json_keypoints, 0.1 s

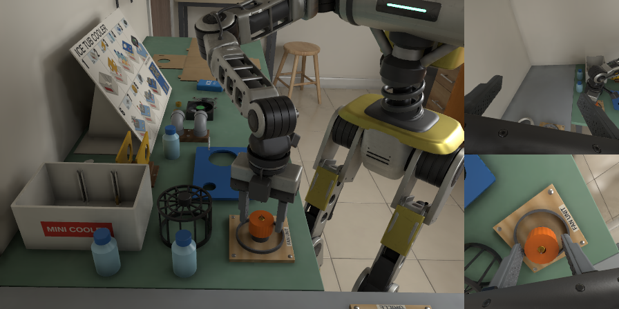R 462 -29 50, 0 0 -100, -39 92 0, 56. L 324 273 480, 86 -41 -29, -50 -75 -43, 110. Base. Camera 882 278 518, -62 -57 -54, -69 72 4
{"right": {"points": [462.2, -28.6, 169.9, 476.8, -64.0, 50.0, 447.2, 6.1, 49.9]}, "left": {"points": [220.1, 322.3, 515.2, 291.3, 224.1, 452.6, 356.4, 322.0, 508.0]}, "base": [0.0, 0.0, 0.000]}

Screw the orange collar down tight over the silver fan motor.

{"right": {"points": [462.1, -28.5, 169.9, 484.1, -55.4, 50.0, 439.8, -2.4, 49.9]}, "left": {"points": [220.2, 322.4, 515.1, 291.3, 224.2, 452.5, 356.5, 322.1, 507.9]}}
